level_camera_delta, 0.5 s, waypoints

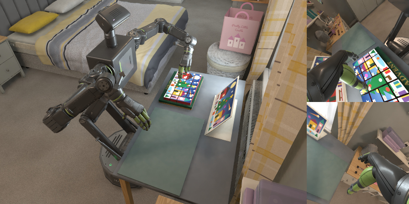R -103 732 674, 0 100 -1, 93 0 -36, 96, tips 15 -12 123, 21 106 124, 4 106 125, -13 107 122, -28 104 102. L 166 955 1324, -1 100 0, 37 0 93, 93, tips 15 7 124, 23 -101 125, 6 -100 125, -10 -41 66, -21 -39 59. Base. Camera 1909, -3 68 73, 100 4 0

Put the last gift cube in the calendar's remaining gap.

R500500500t500500500 L493493493499500501503t500502500i500497500m500497500r500501500l501500500 B500500500
